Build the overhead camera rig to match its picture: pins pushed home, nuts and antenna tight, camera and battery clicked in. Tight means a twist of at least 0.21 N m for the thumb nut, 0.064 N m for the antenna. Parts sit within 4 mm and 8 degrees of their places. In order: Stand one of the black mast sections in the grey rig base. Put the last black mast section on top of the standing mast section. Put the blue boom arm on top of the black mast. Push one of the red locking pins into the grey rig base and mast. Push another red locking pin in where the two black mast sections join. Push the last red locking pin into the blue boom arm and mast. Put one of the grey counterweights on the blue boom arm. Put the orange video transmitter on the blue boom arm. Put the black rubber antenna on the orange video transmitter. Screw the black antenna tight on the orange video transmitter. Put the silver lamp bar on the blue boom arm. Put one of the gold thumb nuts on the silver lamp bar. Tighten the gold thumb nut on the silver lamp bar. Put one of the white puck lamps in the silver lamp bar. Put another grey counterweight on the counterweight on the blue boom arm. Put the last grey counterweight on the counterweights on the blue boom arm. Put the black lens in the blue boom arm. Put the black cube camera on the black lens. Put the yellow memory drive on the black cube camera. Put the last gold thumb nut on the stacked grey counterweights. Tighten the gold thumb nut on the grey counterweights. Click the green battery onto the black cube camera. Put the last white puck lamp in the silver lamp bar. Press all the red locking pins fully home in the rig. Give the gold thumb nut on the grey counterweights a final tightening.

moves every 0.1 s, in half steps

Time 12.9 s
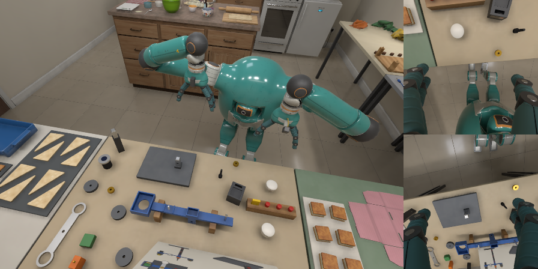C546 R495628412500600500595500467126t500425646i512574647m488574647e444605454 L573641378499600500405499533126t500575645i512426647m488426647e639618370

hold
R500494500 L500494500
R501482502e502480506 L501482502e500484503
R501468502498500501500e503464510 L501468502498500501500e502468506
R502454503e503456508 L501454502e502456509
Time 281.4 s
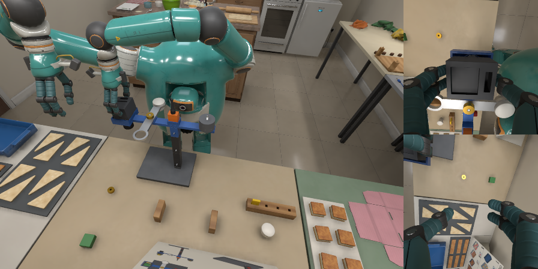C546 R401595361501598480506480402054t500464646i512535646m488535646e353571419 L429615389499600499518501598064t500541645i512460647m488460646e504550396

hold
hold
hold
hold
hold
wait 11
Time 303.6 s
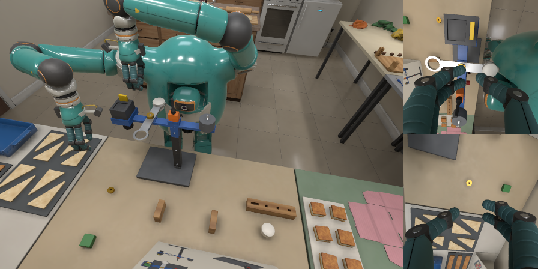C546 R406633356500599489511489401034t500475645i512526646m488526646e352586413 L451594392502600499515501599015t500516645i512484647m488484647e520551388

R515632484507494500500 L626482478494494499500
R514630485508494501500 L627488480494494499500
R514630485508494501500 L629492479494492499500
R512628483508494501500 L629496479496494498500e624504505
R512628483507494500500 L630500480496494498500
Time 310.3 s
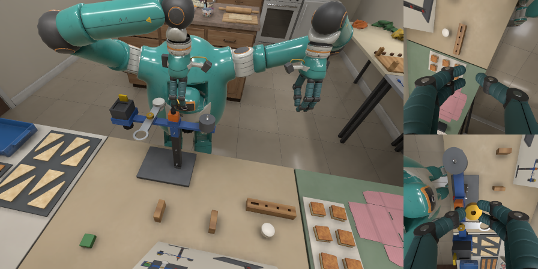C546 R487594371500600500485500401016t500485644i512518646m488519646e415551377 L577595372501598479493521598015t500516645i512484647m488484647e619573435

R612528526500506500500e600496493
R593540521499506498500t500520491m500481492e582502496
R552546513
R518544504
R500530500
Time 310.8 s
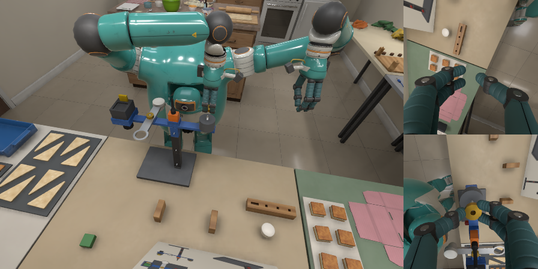C546 R507604375500600500481500402016t500485645i512517646m488518646e433552375 L577595372501598479493521598015t500516645i512484647m488484647e619573435

hold
hold
hold
R494508502495500496500
R488518504490500493500
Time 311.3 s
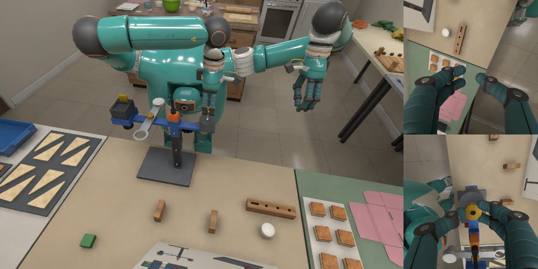C546 R506606376501600499481499402016t500485645i512517646m488518646e432553375 L577595372501598479493521598015t500516645i512484647m488484647e619573436

R491520504491500494500
R497518502
R500518500
R502516499
R500510500
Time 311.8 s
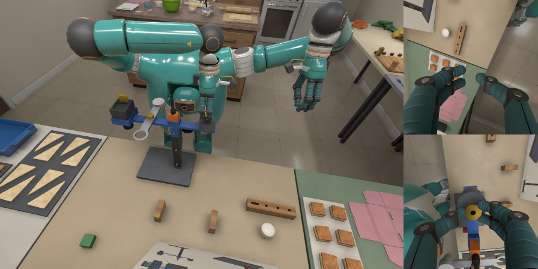C546 R505611376503600495481495402016t500485645i512517646m488518646e429554374 L577595372501598479493521598015t500516645i512484647m488484647e619573435

hold
hold
R500500500
hold
R500500500500520500500t500520491m500483493
R502500499500556500500
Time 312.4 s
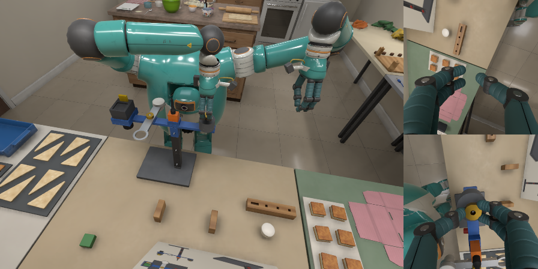C546 R506612376503600495476496403016t500485645i512517646m488518646e430554374 L577595372501598479493521598015t500516645i512484647m488484647e619573435

R502500499501582502500t500519492m500483494
R502500499501590502500e515470524
R502502499501592502500t500510496i500491497m500491497
R502502499501592502500t500501500i500500501m500500499
R500502497500572500500t500499500i500502500m500502500
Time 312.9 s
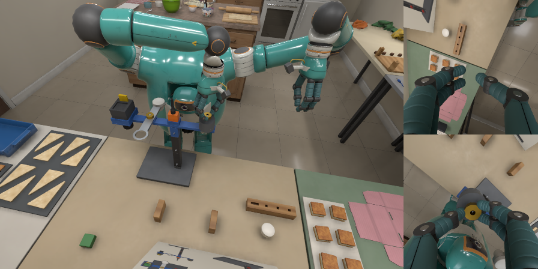C546 R506612376497600496413496451018t500483645i512518646m488518646e434547379 L577595372501598479493521598015t500516645i512484647m488484647e619573436

R499500498498534501500t500498500i500503500m500503500
Rt500497499i500504499m500503500
R500500500500500500500t500493500i500506500m500505500
Rt500492500
Rt500495500i500502500m500502500
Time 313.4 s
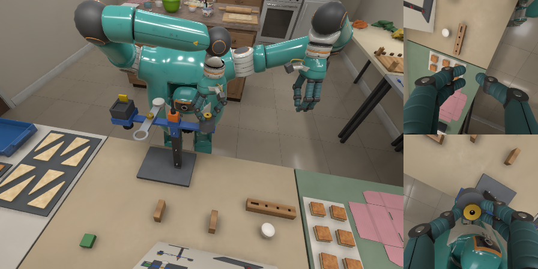C546 R506612375496600496407495464031t500476645i512524646m488524646e434546380 L577595372501598479493521598015t500516645i512484647m488484647e619573436

Rt500498500
hold
hold
R500500500503452500500e496510491
R498500501504406499500
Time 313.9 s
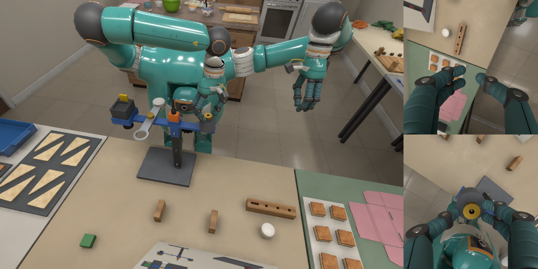C546 R506612376497600497418496443033t500474645i512524646m488524646e434547380 L577595372501598479493521598015t500516645i512484647m488484647e619573436

R498500501506388498500
R498500501504386499500
R498500501503384498500e491536474
R498500501503384498500
R497500500502386499500
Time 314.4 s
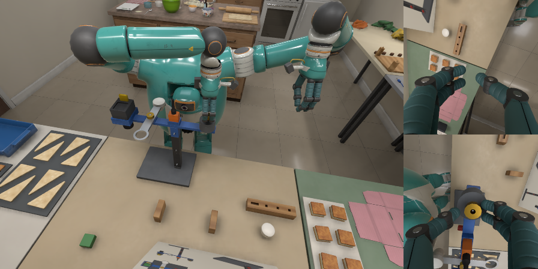C546 R506612376502600500509500400033t500474645i512524646m488524646e431557372 L577595372501598479493521598015t500516645i512484647m488484647e619573436

R500502500500386500500
R500500500498386501500e505530484
R500500500498386501500
R500500500497384500500
R499502498497384500500e505530486
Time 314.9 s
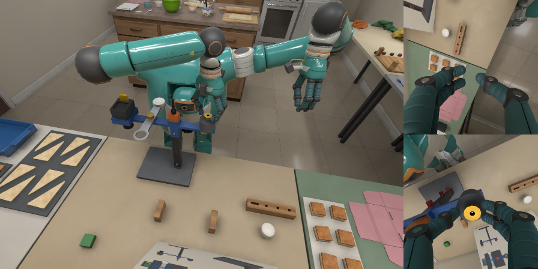C546 R505612376502600500591498459033t500474645i512524646m488524646e432566367 L577595372501598479493521598015t500516645i512484647m488484647e619573435

R500500497498386501500
R502500499498386501500
R502500499498386501500e503506498
R499500498496386501500e500498500
R499500498497384500500e500494503
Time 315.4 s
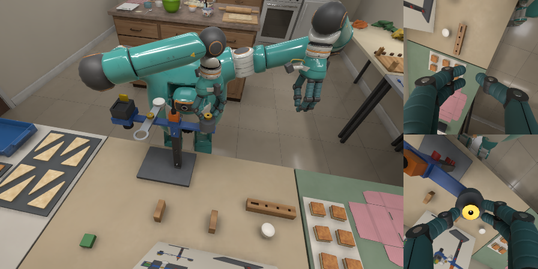C546 R505612375502600500580499560033t500474645i512524646m488524646e433570365 L577595372501598479493521598015t500516645i512484647m488484647e619573435

R500502500498384501500e502502499
R502498499498386501500e503500500
R502502499498386501500e503500500
R503500500497384500500e500496503
R501500502497384500500e501496502
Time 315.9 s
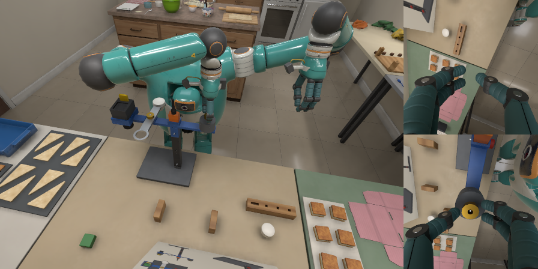C546 R506612375502600500486500599033t500474645i512524646m488524646e433570365 L577595372501598479493521598015t500516645i512484647m488484647e619573436

R500500500498386501500e503504498
R502500499498386501500e500498500
R503500500497386500500
R501498502497386500500t500503500i500497500m500497500e506518495
R500502503498386501500t500504500i500496500m500496500
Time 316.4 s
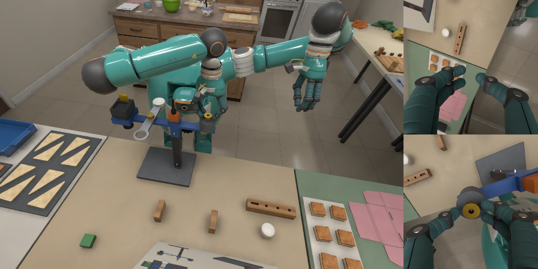C546 R506612375502600500407502536031t500476645i512523646m488523646e434573364 L577595372501598479493521598015t500516645i512484647m488484647e619573436

R501500502498394501500t500504500i500496500
R500502500500432500500t500504500i500496500m500496500
R500500500500474500500t500504500i500496500m500496500
Rt500504500i500496500
Rt500499500i500501500m500496500
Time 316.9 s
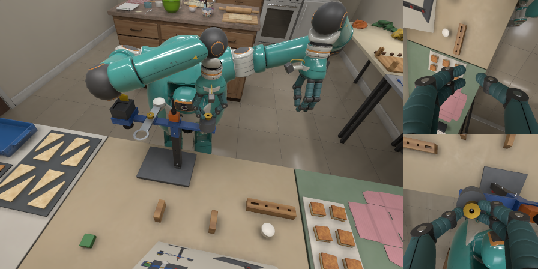C546 R506612375501600500400501496022t500480646i512519647m488518646e436577363 L577595372501598479493521598015t500516645i512484647m488484647e619573436

Ri500501500m500496501
hold
Rt500508498i500494499m500497499
Rt500513496i500490497m500493497
R500500500500508500500t500511497i500492498m500495497e497490502
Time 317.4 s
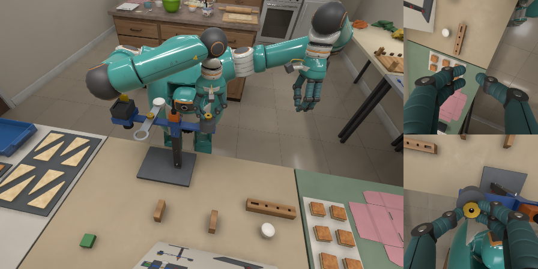C546 R506612375501600500400501497019t500482645i512519646m488515646e436577363 L577595372501598479493521598015t500516645i512484647m488484647e619573436

R500500500500548500500t500511496i500491497m500493497e494480505
R502500499502592499500t500512495i500489496m500492497
R502500499502612499500t500513495i500488496m500492497
R502500499502616499500t500514494i500487495e491470512
R499500498503616500500t500516493i500485494m500491496
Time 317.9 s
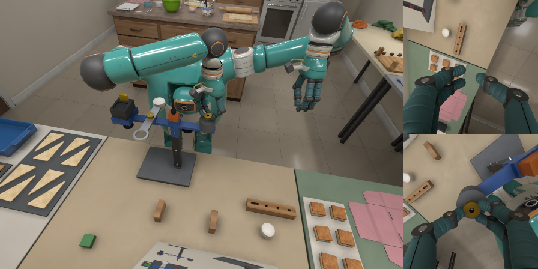C546 R506612375502600500434501575017t500482645i512518646m488514645e434570365 L577595372501598479493521598015t500516645i512484647m488484647e619573436

R499500498502616499500t500518492i500484494m500489496
R499500498502616499500t500519492i500483494e492470513
R499500498502616499500m500490496
R500500500503616500500e492466516
R500502500503618500500
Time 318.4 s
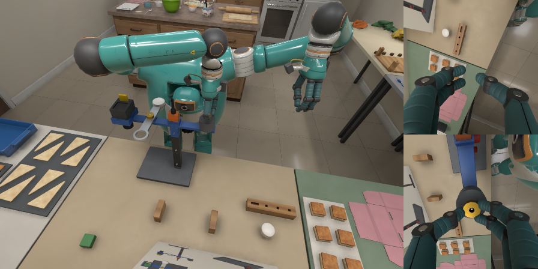C546 R506612375501600500534500594016t500483645i512518646m488513645e432562369 L577595372501598479493521598015t500516645i512484647m488484647e619573436

R498500501502618499500
R498500501502616499500e493466520
R498500501502616499500
R498500501502616499500e495464524
R500500500502616499500i500482493
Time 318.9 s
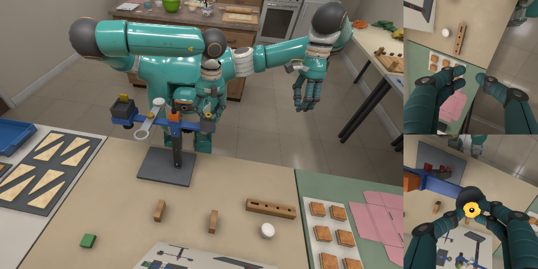C546 R506612375502600500599499513016t500483645i512518646m488513645e431553374 L577595372501598479493521598015t500516645i512484647m488484647e619573436

R500500500502616499500e499464526
R500498500502616499500
R498498501502616499500e503464530
R501498502502616499500
R501498502502616499500e508464534
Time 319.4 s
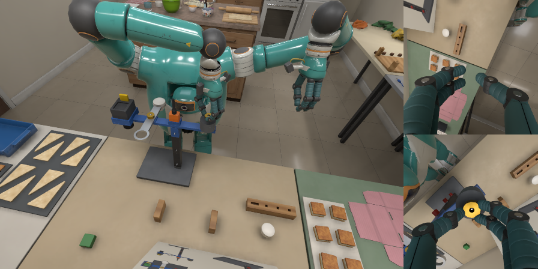C546 R505612375501600500559499419016t500483645i512518646m488513645e431544382 L577595372501598479493521598015t500516645i512484647m488484647e619573436

R503500500502616499500m500492497
R503498500502616499500e511464539
R503498500502616499500
R503498500500616500500
R502500499502614499500e512480526
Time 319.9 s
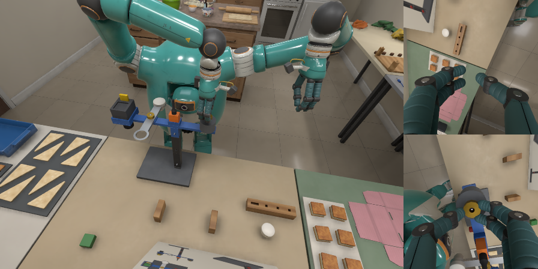C546 R506612375502600500457500410016t500483645i512518646m488513645e434535391 L577595372501598479493521598015t500516645i512484647m488484647e619573436

R503498498502612499500t500515493i500485494m500493497e506492511
R502498499502612499500t500506498i500494498m500497499
R502500499502610499500t500499500i500501500m500501500
R502500499500572500500t500498500i500502500m500502500
R500500500500528500500t500497500i500503500m500503500
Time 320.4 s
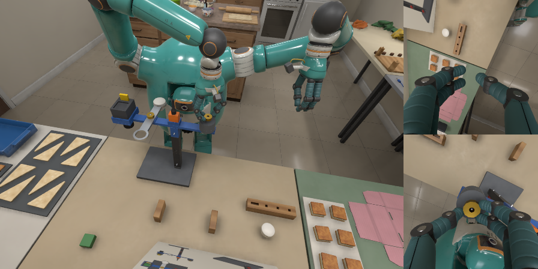C546 R506612375502600500404502472021t500480645i512521647m488515646e437531397 L577595372501598479493521598015t500516645i512484647m488484647e619573436

Rt500497500i500504500m500504500
Rt500495500i500505500m500509500
Ri500503500m500508501
Ri500501500
hold
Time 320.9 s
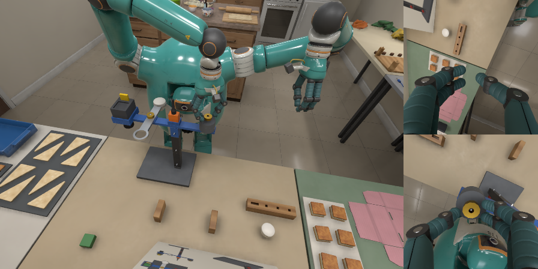C546 R506612375502600500404502473032t500475645i512525647m488524646e437531397 L577595372501598479493521598015t500516645i512484647m488484647e619573436

hold
R500502500501450502500e487524462
R501500502500402503500
R500500497498384501500
R500498500498382501500
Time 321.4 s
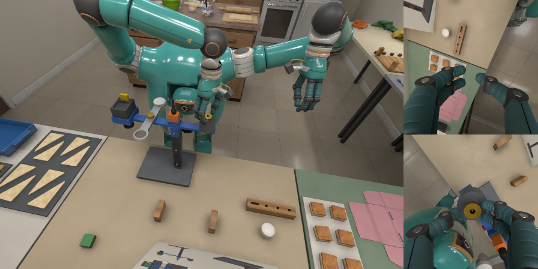C546 R506612375501600500443501418033t500475645i512525647m488524646e434538388 L577595372501598479493521598015t500516645i512484647m488484647e619573435

R500502503500382500500e489536461
R500502500500382500500
R500500500498382501500e495536466
R499502498498380501500e496536468
R500500500500380500500
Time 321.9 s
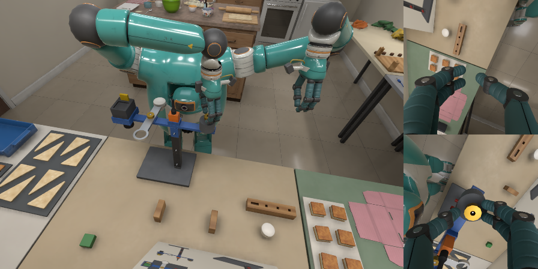C546 R506612375501600500547499412033t500475645i512525647m488524646e431548379 L577595372501598479493521598015t500516645i512484647m488484647e619573435

R500500500500382500500e497536472
R500500500500382500500
R500500500498380501500e500534477
R499502498498382501500
R499500498498382501500e502526483
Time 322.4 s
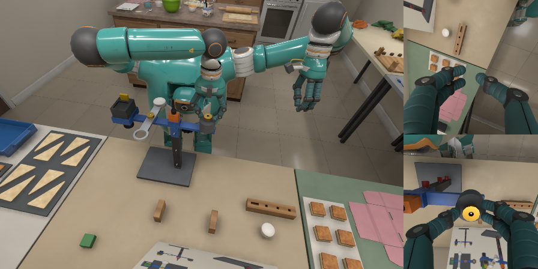C546 R506612375501600500600499502033t500475645i512525647m488524646e431557372 L577595372501598479493521598015t500516645i512484647m488484647e619573436

R499500498500384500500e502520489
R502500499500386500500
R502500499497384500500e506528485
R502502499498382501500
R502500499498382501500
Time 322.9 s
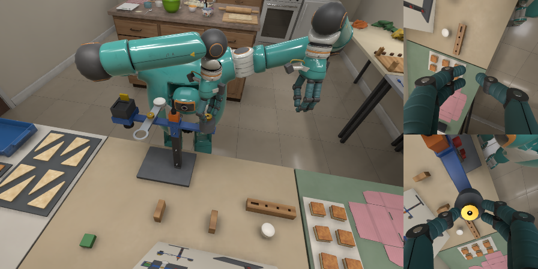C546 R506612375501600500545499589033t500475645i512525647m488524646e432565367 L577595372501598479493521598015t500516645i512484647m488484647e619573435

R503498500500382500500e509528488
R501500502500382500500
R501500502497382500500
R503502500497382500500e508524491
R503500500498380501500t500502500i500497500m500497500e505512496
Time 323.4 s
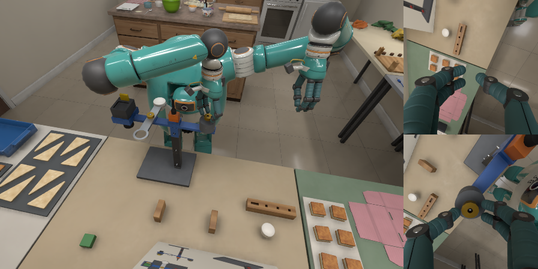C546 R506612375501600500441501581033t500475645i512525647m488524646e435573364 L577595372501598479493521598015t500516645i512484647m488484647e619573435

R501500502498380501500t500504500i500495500m500495500e500494503
R501500502500386500500i500495500e498496501
R498500501500426500500t500504500i500495500m500495500
R500500500500472500500t500504500i500495500m500495500
Rt500504500i500495500m500495500
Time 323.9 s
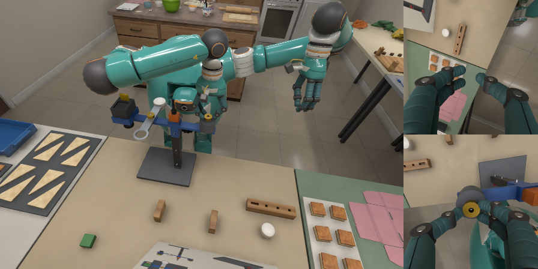C546 R506612375501600500404501526021t500480645i512519647m488517647e435573364 L577595372501598479493521598015t500516645i512484647m488484647e619573435

Rt500499500i500500499m500495500
R500500500i500500499m500495500
Rt500503499i500496498m500498499
R500500500500506500500t500511497i500490498m500493497
R502500499500544500500t500514495i500488497m500491496
R502500499500590500500t500515495i500487496m500489496e493476508
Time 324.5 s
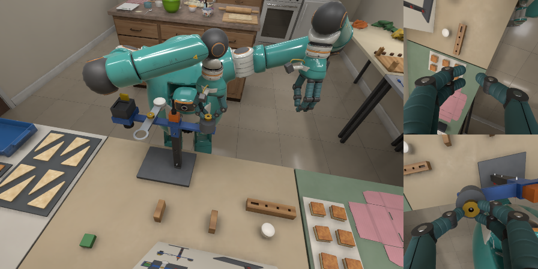C546 R506612375501600500408501539017t500482645i512518647m488513646e435572365 L577595372501598479493521598015t500516645i512484647m488484647e619573435

R500500497502614499500m500490496
R500500497502620499500t500515494i500486495e490470513
R499502498502618499500t500517493i500484494m500491496
R498502497501618502500t500519491i500482493m500489495e492468516
R498502497503620500500t500518492m500490496
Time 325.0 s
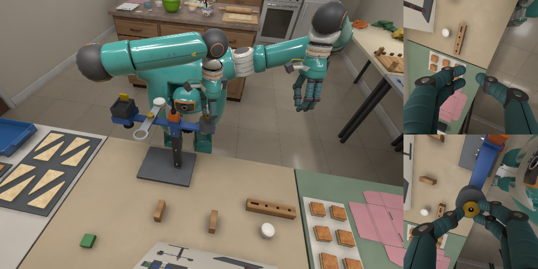C546 R507612374501600500491500600015t500482645i512518646m488511645e433564368 L577595372501598479493521598015t500516645i512484647m488484647e619573436

R497502500500620500500e493466518
R497502500500620500500t500519491i500481493m500490496
R497502500503620500500e494464519
R497502500502618499500
R497500500500618500500
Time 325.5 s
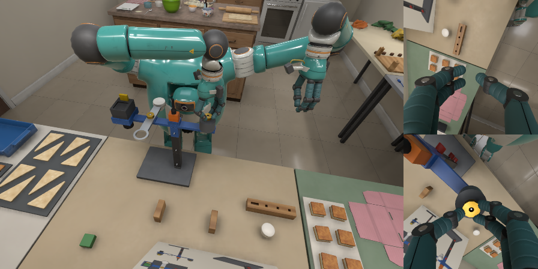C546 R506612374501600500585499552014t500483644i512518646m488511645e431555373 L577596372501598480493520598015t500516645i512484647m488484647e619573435

R497500502500618500500e498464527
R497500502502620499500
R497500502502620499500t500517493i500482493m500492497e500462530
R498502501502618499500t500519492i500480492m500491497
R501500502501618502500e508462534
